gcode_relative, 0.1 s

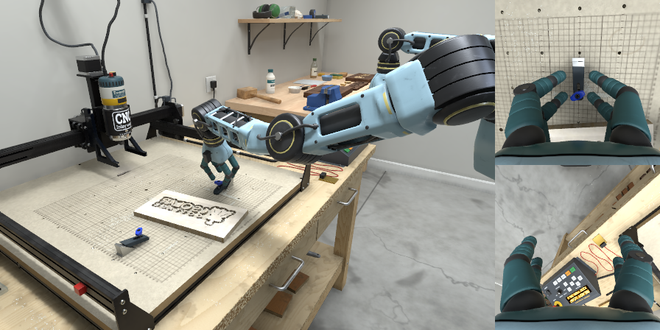R 570 13 209, 0 0 -100, 0 100 0, 112, tips 19 -66 131, 19 66 131, -19 66 131, -19 -66 131. L 593 500 51, 30 -17 -94, -70 -71 -10, 31, tips 19 24 131, 19 -24 131, -19 -23 131, -19 23 131. Camera -309 599 481, 90 -18 -40, -20 -98 0

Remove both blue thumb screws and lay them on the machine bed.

T2 G91 G1 X-3.5 Y-0.8 Z-1.7 A1.5 B-2.7 C-9.4 S30.3
